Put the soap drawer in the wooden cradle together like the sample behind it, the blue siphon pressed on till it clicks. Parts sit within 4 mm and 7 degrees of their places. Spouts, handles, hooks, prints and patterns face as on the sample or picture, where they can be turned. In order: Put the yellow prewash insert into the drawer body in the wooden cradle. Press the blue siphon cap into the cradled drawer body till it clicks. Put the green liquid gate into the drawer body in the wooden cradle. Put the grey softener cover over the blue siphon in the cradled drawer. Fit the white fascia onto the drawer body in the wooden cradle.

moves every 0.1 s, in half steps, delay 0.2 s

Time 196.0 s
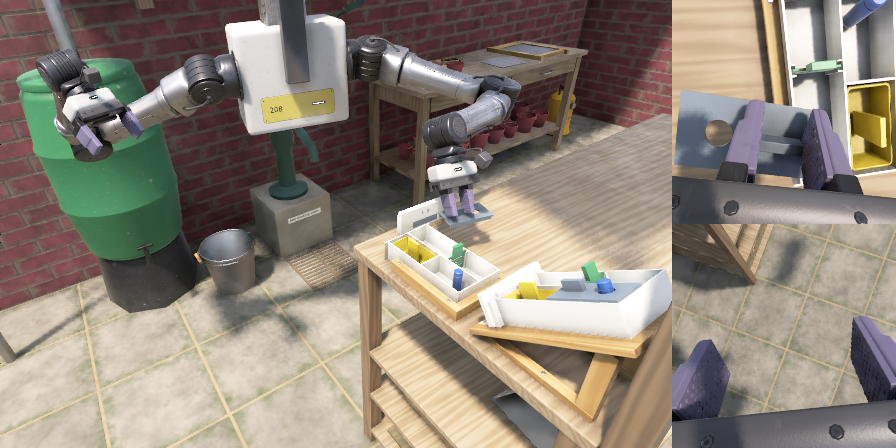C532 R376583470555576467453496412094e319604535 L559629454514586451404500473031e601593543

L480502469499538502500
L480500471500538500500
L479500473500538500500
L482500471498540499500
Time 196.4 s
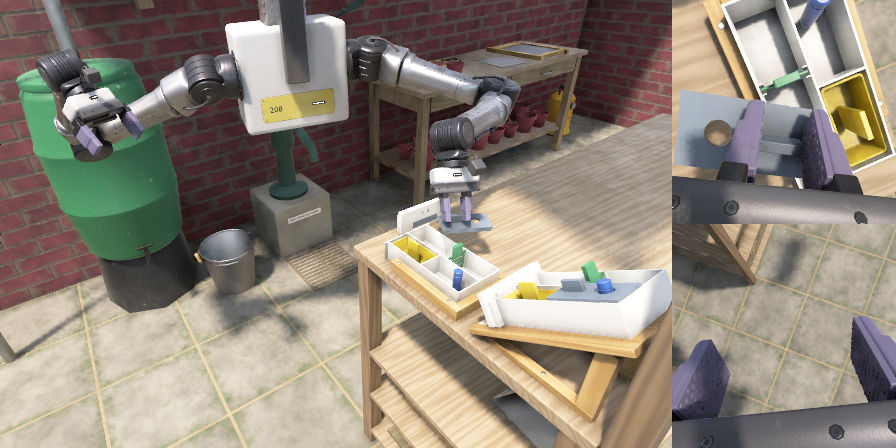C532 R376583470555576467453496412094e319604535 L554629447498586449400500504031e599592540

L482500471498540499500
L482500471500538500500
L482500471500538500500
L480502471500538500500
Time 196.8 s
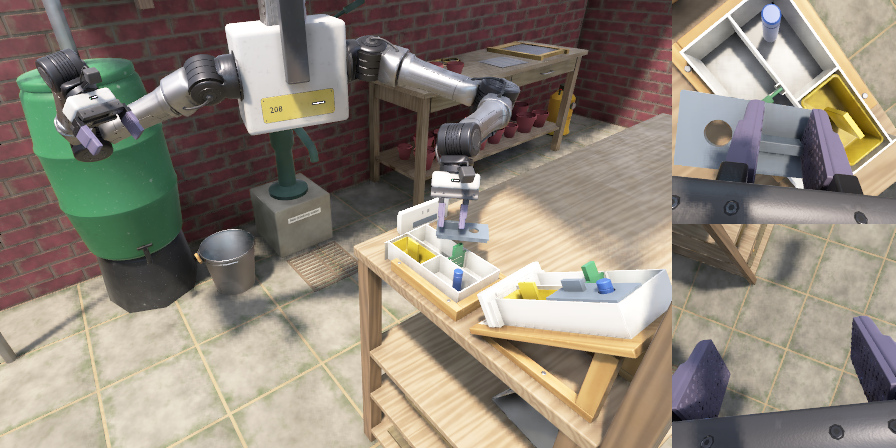C532 R376583470555576467453496412094e319604535 L551629442486586450404500528031e598592537

L481502473500538500500
L481500473500538500500
L483500472500540500500
L482500471500540500500
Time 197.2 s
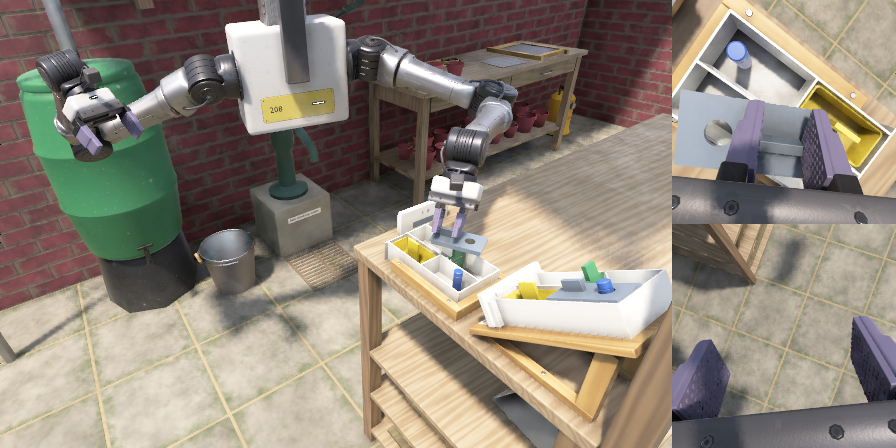C532 R376583470555576467453496412094e319604535 L547630436473586457415500553031e595592531

L481502473500538500500
L482506476498536499500
L484514476498534499500
L488522484500524500500
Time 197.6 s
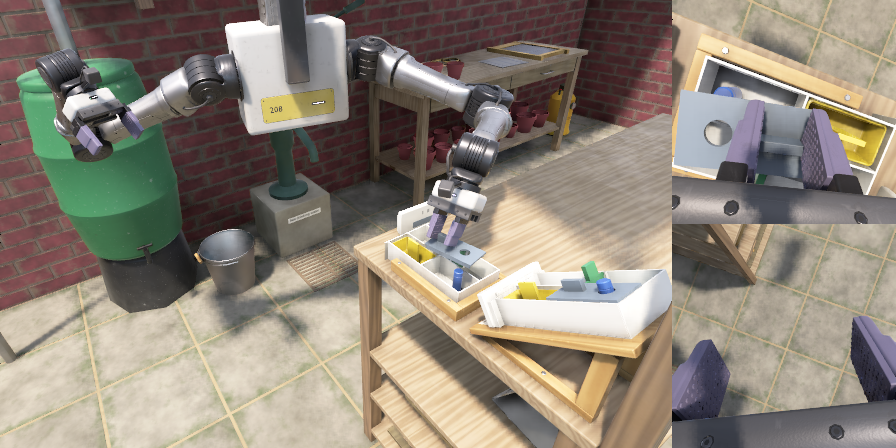C532 R376583470555576467453496412094e319604535 L543630431462586466433500574031e589593524

L494524492500514500500
L499518498
hold
hold
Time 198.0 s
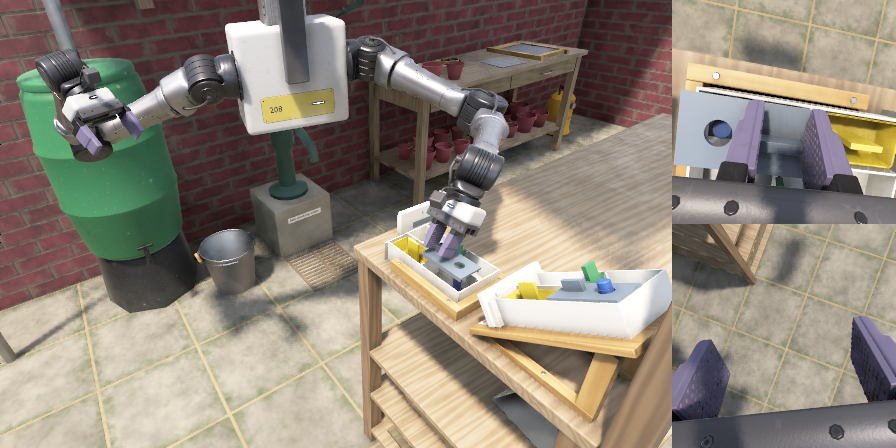C532 R376583470555576467453496412094e319604535 L541634428457586472445500584031e585595519

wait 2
L502504501502500499500
L502508501
L500510500
L500510500
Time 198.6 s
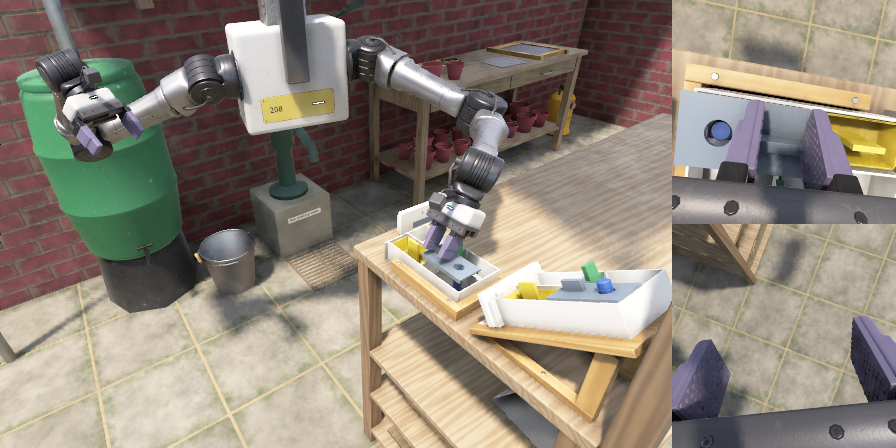C532 R376583470555576467453496412094e319604535 L541635428457586472445500584031e584595519

L500510500
L500512500
L500512500
L500512500
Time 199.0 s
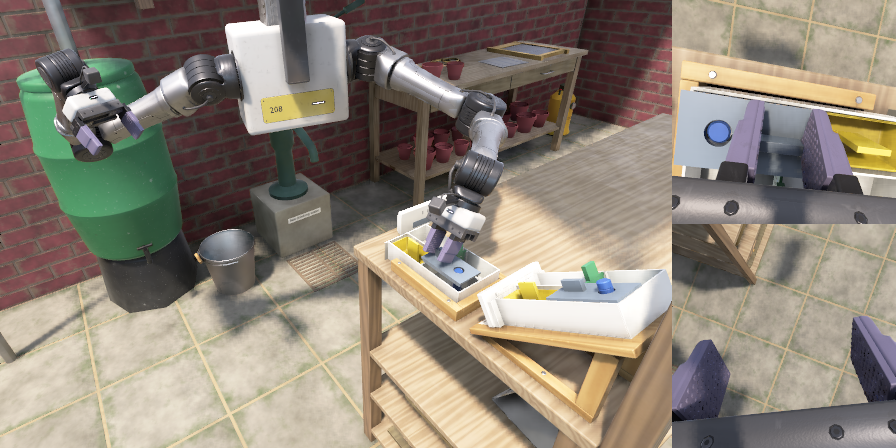C532 R376583470555576467453496412094e319604535 L541637428457586472445500584031e584596519

L500510500
L500510500
L500510500
L500508500500500500510
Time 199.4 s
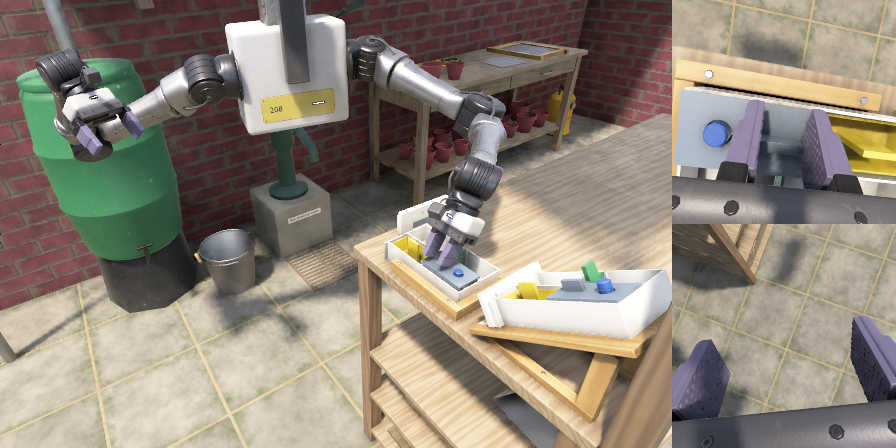C532 R376583470555576467453496412094e319604535 L541639428457586472445499584031e583597519

L500504500500500500508
hold
hold
hold
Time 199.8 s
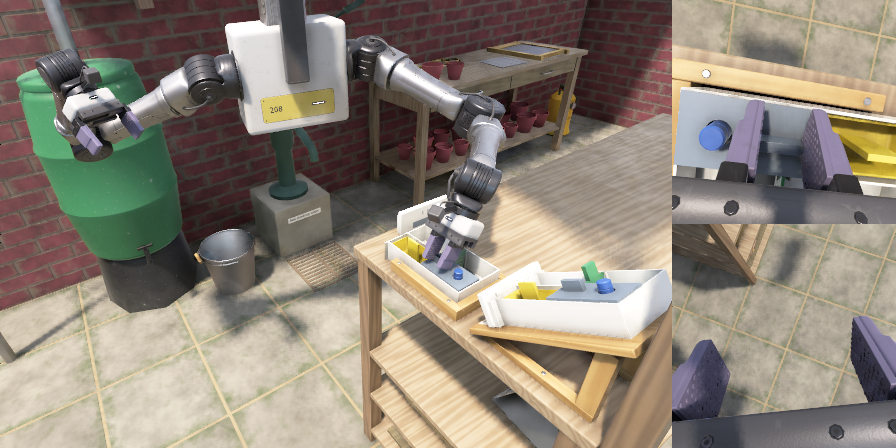C532 R376583470555576467453496412094e319604535 L541641428457586472445500584031e583598519

hold
hold
hold
hold
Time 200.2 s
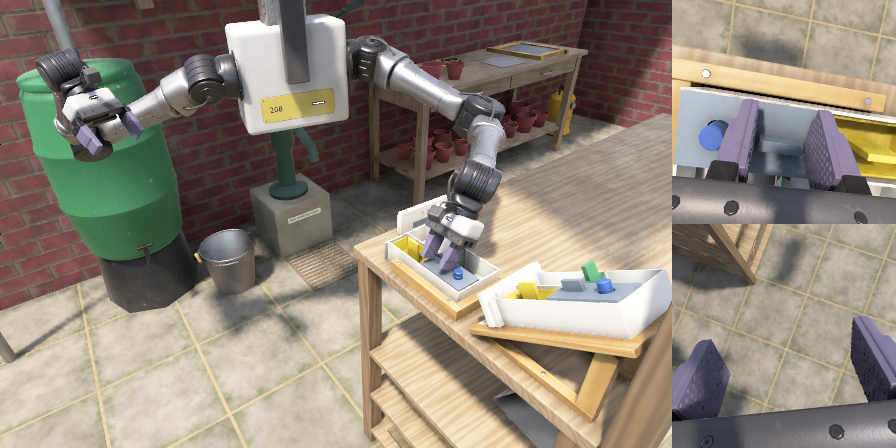C532 R376583470555576467453496412094e319604535 L541641428457586472445500584039e583598519

hold
L500480500
L501462502501500498491e509474498
L504454522505502491500
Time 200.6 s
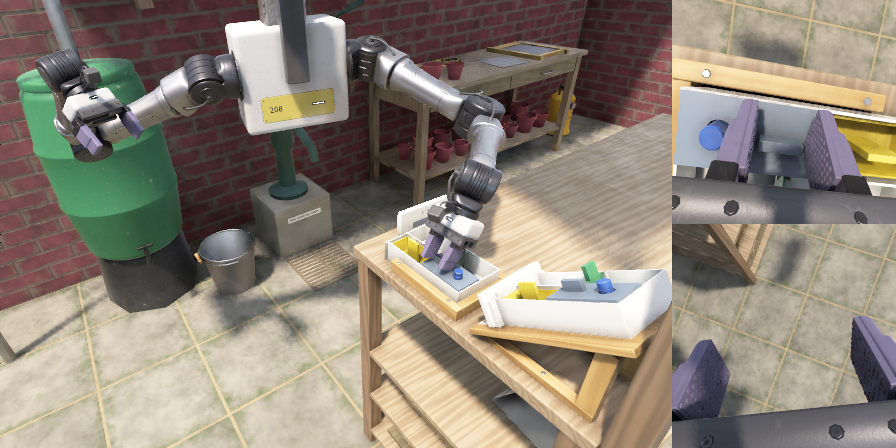C532 R376583470555576467453496412094e319604535 L541641428457586472445500584039e583598519

L507462546512502481500
L509476567516502474500
L510490576519502470500
L509500580521502467500
